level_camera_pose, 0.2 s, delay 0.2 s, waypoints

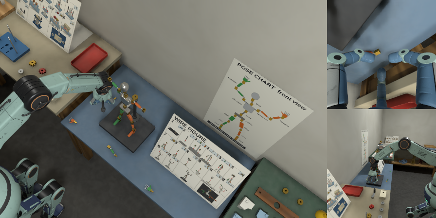R -186 1454 759, -10 98 16, -91 -16 38, 29, tips 0 -23 132, 20 11 132, -20 11 132. Base. Camera 2192, 8 89 44, 100 -9 0
R453863440490598516409484538029t500500500i500500500m500500500 B500500500

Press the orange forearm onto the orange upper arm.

R461865449504600494414507550029
